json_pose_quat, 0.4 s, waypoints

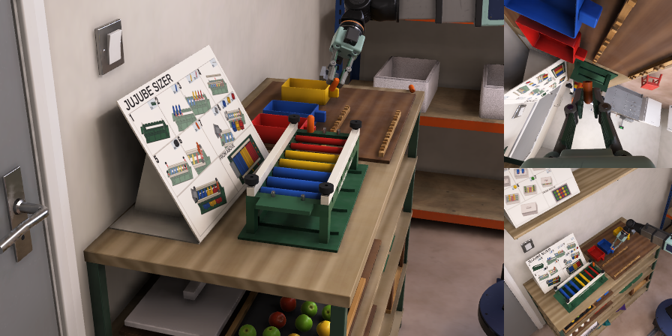R 437 -539 1001, 77 13 -63, -44 82 -36, 15. Base. Camera 1990 220 1526, -77 -50 -41, -54 84 -1
{"arm": {"position": [0.437, -0.539, 1.001], "rotation": [0.426, -0.292, 0.854, -0.067], "gripper": 0.015}, "base": [0.000, 0.000, 0.000]}

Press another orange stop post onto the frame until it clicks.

{"arm": {"position": [0.593, -0.482, 1.020], "rotation": [0.604, -0.134, 0.782, 0.068], "gripper": 0.000}}
